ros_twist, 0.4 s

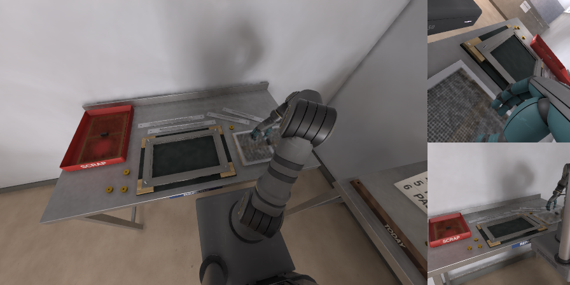R 385 -164 75, 0 0 -100, 0 100 0, 37, tips 13 14 104, 20 64 105, 5 64 105. Base. Head -12 54. Camera 11 142 629, 57 -12 -81, -20 -98 0

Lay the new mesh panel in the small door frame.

twist: {linear: {x: 0.000, y: 0.000, z: 0.000}, angular: {x: 0.00, y: 0.00, z: 0.00}}
gripper: {position: 0.037}
thumb: {thumb_x: 0.000, thumb_y: 0.000, thumb_z: 0.000}
index: {index_x: 0.000, index_y: 0.000, index_z: 0.000}
middle: {middle_x: 0.000, middle_y: 0.000, middle_z: 0.000}
cmd_vel: {linear: {x: -0.001, y: -0.158}, angular: {z: 0.000}}
head: {pan: 0.00, tilt: 0.00}
